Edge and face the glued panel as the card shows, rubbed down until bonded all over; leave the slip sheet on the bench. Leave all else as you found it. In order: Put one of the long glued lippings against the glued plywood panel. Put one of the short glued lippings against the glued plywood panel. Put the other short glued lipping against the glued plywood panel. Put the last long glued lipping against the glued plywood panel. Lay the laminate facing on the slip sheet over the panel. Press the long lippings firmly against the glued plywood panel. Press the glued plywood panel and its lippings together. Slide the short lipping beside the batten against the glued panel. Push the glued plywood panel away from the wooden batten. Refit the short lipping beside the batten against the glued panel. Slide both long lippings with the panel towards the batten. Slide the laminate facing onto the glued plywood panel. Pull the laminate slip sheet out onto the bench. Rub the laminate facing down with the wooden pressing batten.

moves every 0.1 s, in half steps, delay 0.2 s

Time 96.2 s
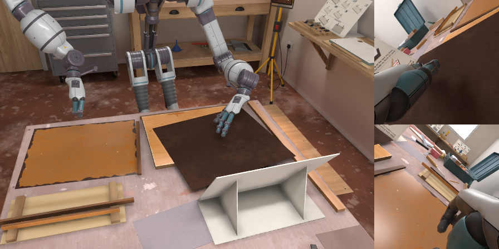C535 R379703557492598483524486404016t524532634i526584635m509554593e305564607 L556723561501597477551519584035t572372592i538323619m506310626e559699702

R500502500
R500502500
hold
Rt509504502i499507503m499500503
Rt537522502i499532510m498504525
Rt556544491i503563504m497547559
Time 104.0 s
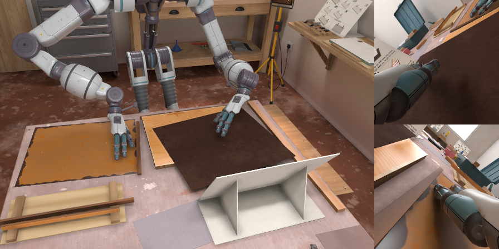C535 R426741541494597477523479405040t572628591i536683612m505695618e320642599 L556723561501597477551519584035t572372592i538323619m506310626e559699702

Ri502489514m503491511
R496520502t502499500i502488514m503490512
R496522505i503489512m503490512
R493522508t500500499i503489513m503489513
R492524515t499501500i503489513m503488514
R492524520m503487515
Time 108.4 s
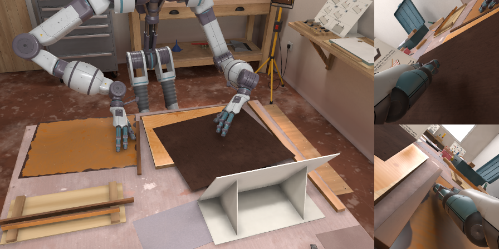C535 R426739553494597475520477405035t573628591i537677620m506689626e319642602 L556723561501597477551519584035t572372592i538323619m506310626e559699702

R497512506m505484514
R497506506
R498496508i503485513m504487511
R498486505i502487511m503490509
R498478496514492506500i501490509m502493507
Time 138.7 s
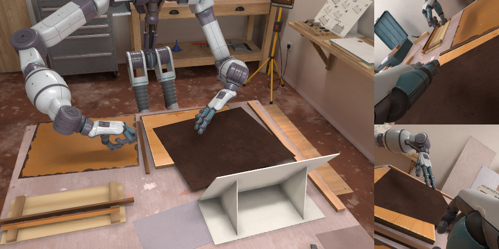C535 R439701503540591513591459509014t524534633i526582635m508554593e332627575 L531708542503598481570511570035t572372592i538323619m506310626e559696672

R442490578515496494500 L412488436504524495500e470478405
R445492575513496495500 L411486434503522494500e488466405
R454494563512496496500 L412488436503522494500e506452404
R469494544508498498500 L413486435503524496500e518436402
R484498525 L415488434503524496500e519426399
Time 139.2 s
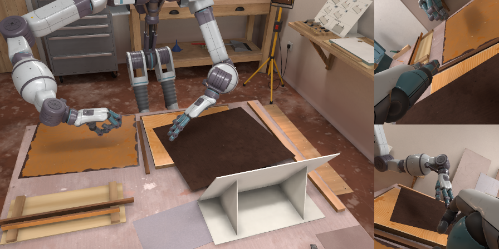C535 R424697523544586524588453506014t524534633i526582635m508554593e318618586 L507705524506599485585503553035t572372592i538323619m506310626e555687645

L416490436504522495500e490434401
R498500501 L413490435504522495500
R499498498502498499500 L412488436503522496500
L420494439501520497500
R501500502 L431504444502514499500
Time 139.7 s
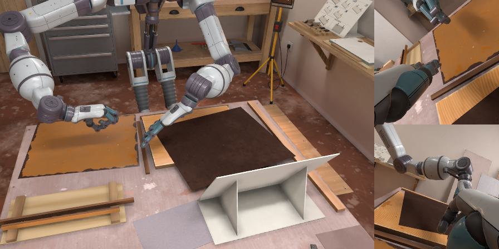C535 R422697526544586527588453506014t524534633i526582635m508554593e317616588 L481701505509599488595495532035t572372592i538323619m506310626e548670618

R501500502 L444514450502508499500e450462449
L456524456e475458457
L462530459e488454461
L465530460e487452464
L471524468496500502500e487460471
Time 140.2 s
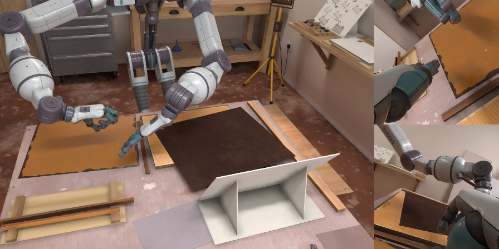C535 R422697526544586527588453506014t524534633i526582635m508554593e317616588 L468706493510599489596493526035t572372592i538323619m506310626e536658603

L480518479e490474481
L492510489e495488491
L497504495
hold
hold
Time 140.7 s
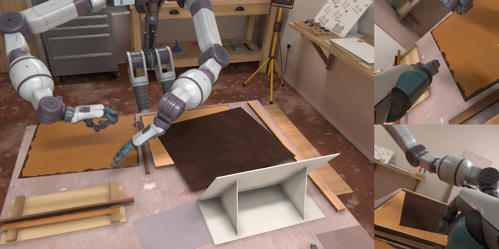C535 R422697526544586527588453506014t524534633i526582635m508554593e317616588 L463710488509599488596494526035t572372592i538323619m506310626e533651598

hold
Lt504502501i499502502m500502502
Lt522522514i494512513m499528521
Lt526557536i489523521m499586527
Lt501591554i488540528m501623488
Lt449609550i490532520m503601451
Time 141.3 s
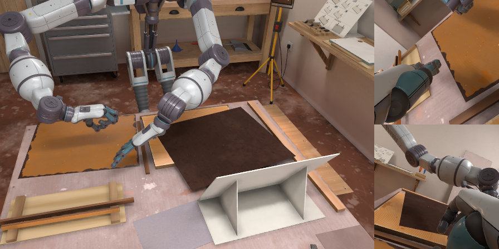C535 R422697526544586527588453506014t524534633i526582635m508554593e317616588 L463710488509599488596495526034t586383598i534329627m506327640e533651598

Lt431586528i494519510m504549446
Lt442552507i497511505
Lt472524496m500503491
Lt488510497m500500494
Rt500499501i499502502 Lt495505498m500500495
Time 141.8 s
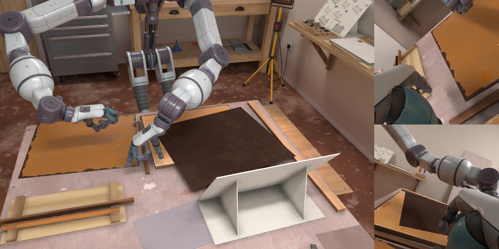C535 R422697526544586527588453506014t524534633i526582635m508554593e317616588 L463710488509599488596495526079t529507654i521368652m509445598e533651598

Rt501492510i498511512
Rt500476519i496529519
Rt500463518i497539514
Rt498463509i499532505
Rt498475500i500515499
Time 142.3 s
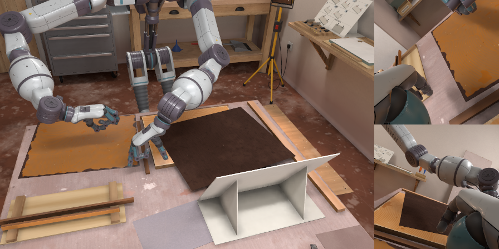C535 R422697526544586527588453506040t525519648i522604653m508554593e317616588 L463710488509599488596495526085t522514652i521371653m509446593e533651598

Rt497489498i500507499
Rt498495499i500503499
hold
hold
Rt500504501i500490502 L500502500t500491502i500510502
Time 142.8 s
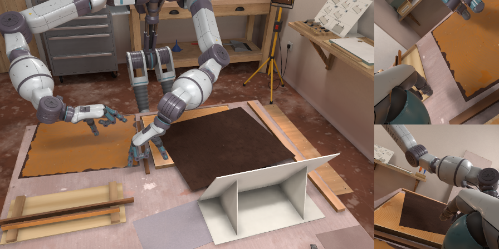C535 R422697526544586527588453506085t521486652i522629653m508554593e317616588 L463710488509599488596495526085t522514652i521371653m509446593e533651598

Rt500507502i500486502 L500506500t500488502i500514502e507492496
Rt500510501i500485501 L500510500t500486501i500515501e509490495
Rt500511501i500488500 L502514499t500488500i500512500e507492496
Rt500510500i500490500 L501520502t500490500i500510500e504494498
Ri499490500 L500518500t500490500i500510497e503494496
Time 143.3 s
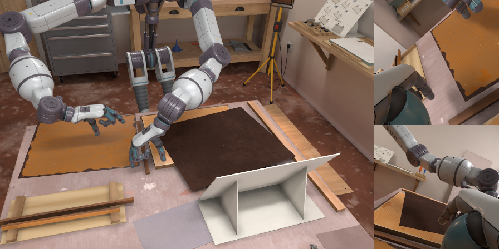C535 R422697526544586527588453506067t521496654i522612654m508554593e317616588 L463713488509599488596494526061t522499653i521388654m509446593e534650598

Rt500503498i500489500 L500518500t500491498i501511491e503494496
Rt500505499i500489500 L501522502t500490491i502510485e501496497
Rt500508500i501489500 L502518499t502489485i503509484e501496497
Rt500510500i501489500 L500516500t502490482i502509490e500494496
Rt500511500i501489500 L498514501t502493488i502509496e503494496
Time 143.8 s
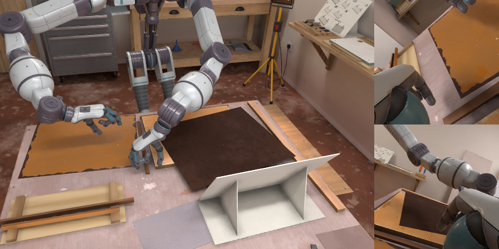C535 R422697526544586527588453506048t521506653i522596655m508554593e317616588 L463718488509599488596495526035t523482645i524406639m509446593e535648597

Rt500512500i500494500 L500506500t500493494i501510499e504492495
Rt500512500i500496500 Lt500491499i501505500
Rt500511500i500497500 Lt500491500i500504500
Rt500510500 L500500500
Rt500499500i500499500 Lt500504499i500504499
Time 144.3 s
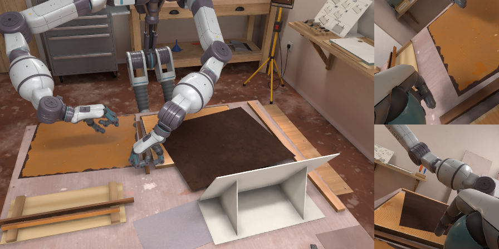C535 R422697526544586527588453506026t521524653i523586655m508554593e317616588 L463720488509599488596495526017t524469634i526417635m509446593e535647596

Rt501506499i501491498m500500498 Lt500499498i501508497m500500497
Rt500501500i500499500m500501500 Lt500500499i500499500m500500501
Rt500504500m500500501 Lt500497500m500500501
Rt500503500m500500501 Lt500498501
Rt500505499i500496499 L500502500501500502500
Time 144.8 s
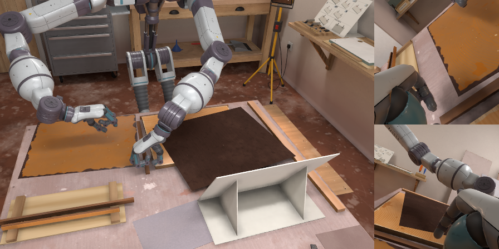C535 R422697526544586527588453506019t522529653i523582654m508555593e317616588 L463720488509599488596495526013t524467633i526420635m509446593e535647596

Rt501514497i502485496m500500496 L498504501502498504500e501496497
Rt500500501i500501501m501500500 L498508501504494503500e503492496
Rt500501500i500500501m500500501 L498510501505494504500e501494497
Rt499494502i498509502 L496514502503496505500e499498498
L498514501e501496497
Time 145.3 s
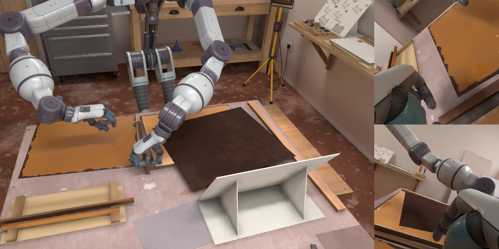C535 R422697526544586527588453506011t522535653i523579654m509554592e317616588 L463721488507599490596496529013t524465634i526418635m509446593e535646596

L500512500e501494497
Ri500502500 L500512500e500494496
L500510500e500494496
L500512500e500494496
L500510500e498492496
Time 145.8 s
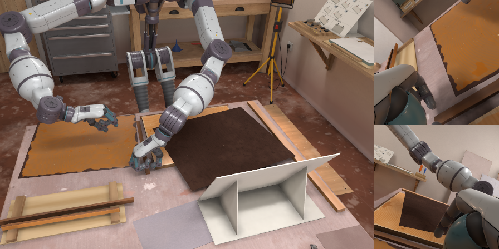C535 R422697526544586527588453506016t521532653i523583655m508554593e317616588 L462724488506599491595497530013t524465634i526418635m509446593e535645595

L500508500e500492496
Le500492496
L501504502
hold
hold
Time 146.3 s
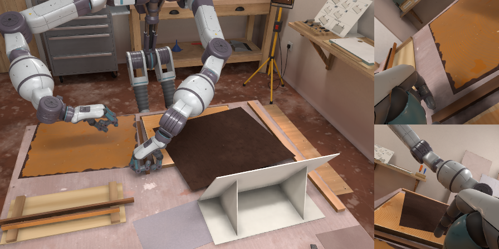C535 R422697526544586527588453506016t521532653i523583655m508554593e317616588 L462726488506599491595497530012t524465633i526418635m509446593e535643594

hold
L499502498503504501500t501501500
L498502496504508500500
L497502495504510500500
L497500495504510503500
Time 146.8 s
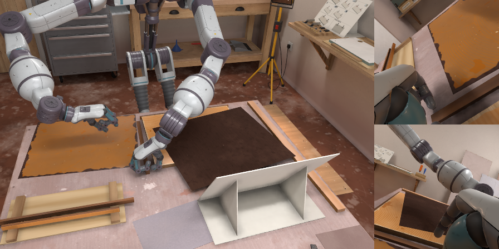C535 R422697526544586527588453506016t521532653i523583655m508554593e317616588 L462727488505600493597497526013t524465633i526418635m509446593e532643593

hold
L498500501500502500500
hold
hold
hold
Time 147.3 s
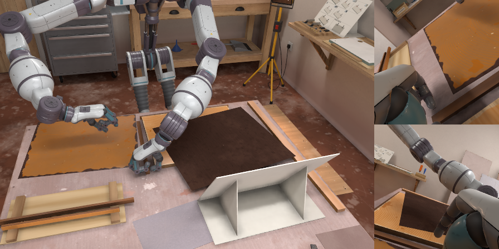C535 R422697526544586527588453506016t521532653i523583655m508554593e317616588 L462727488504600494597497522013t524465633i526418635m509446593e528642592

L500502500
L500504500
L500506500
L500506500
L500506500
L500506500
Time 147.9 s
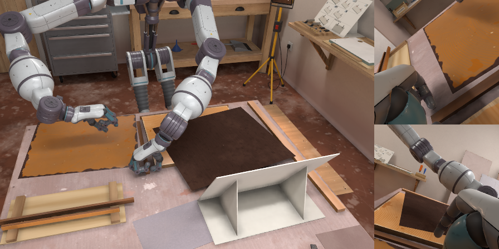C535 R422697526544586527588453506016t521532653i523583655m508554593e317616588 L462728487504600494597497522013t524466633i526418635m509446593e528643592

L500506500
L500506500
L500508500i500500501
L500510500
L500500500
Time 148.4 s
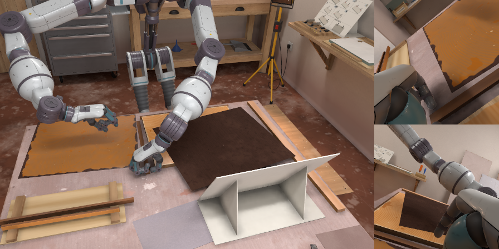C535 R422697527544586527588453506016t521532653i523583655m508554593e317616588 L462729487504600493597498522013t524466633i526419634m509446593e527643592

hold
hold
hold
hold
Li499499501
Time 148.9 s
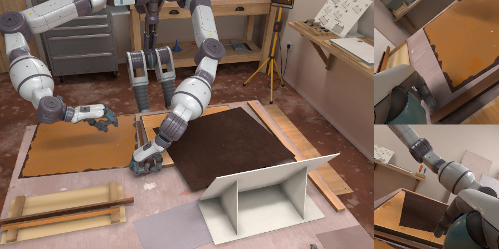C535 R422697526544586527588453506016t521532653i523583655m508554593e317616588 L462728487504600494597498522013t524466633i526419635m509446593e527643592

Lt500497500i500502500
Lt500495500i501505500
hold
Li501505500
L500500500t500503500i500504501
Li500504501
Li500505500
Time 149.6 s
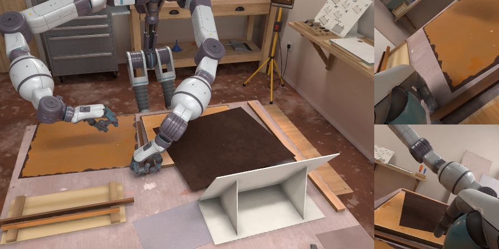C535 R422697526544586527588453506016t521532653i523583655m508554593e317616588 L462728487504600494597497522006t524462633i527425635m509446593e527643592

Li501505500
Lt500499500i500501500
Lt500494498i501504497m500500498
Lt501488495i502509494m500501496
Lt502483493i503515491
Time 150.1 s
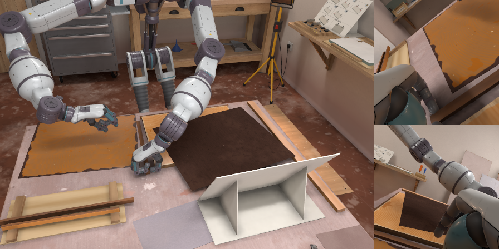C535 R422697526544586527588453506016t521532653i523583655m508554593e317616588 L462728487504600494597497522006t524463633i527429635m509446593e527643592

Lm500500496
Lt502484493i503517491m500500496
Lm500500496
Lt502484493m500500496
Lm500500496
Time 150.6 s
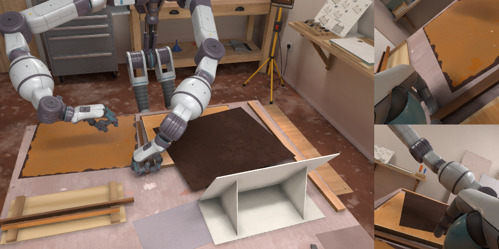C535 R422697526544586527588453506016t521532653i523583655m508554593e317616588 L462728487504600494597497522003t524461633i527429635m509446587e527643592

hold
Lm500500496
hold
hold
L500500500m500498499
